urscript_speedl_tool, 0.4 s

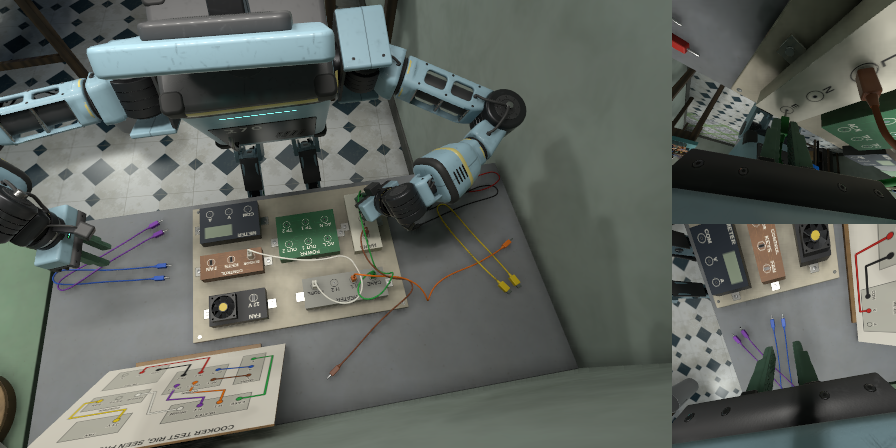R -485 708 244, 17 98 2, 16 -1 -99, 25. L 73 853 453, -39 79 48, -77 1 -64, 11. Base. Camera 932, 0 91 40, 100 0 0

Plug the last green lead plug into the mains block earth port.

speedl(in_tool([0.000, 0.000, 0.000, 0.00, 0.00, 0.00]), a=5) # right
rq_move(196) # right
speedl(in_tool([0.013, 0.000, 0.016, 0.00, 0.00, 0.00]), a=5) # left
rq_move(255) # left
set_base([0.000, 0.000, 0.000])
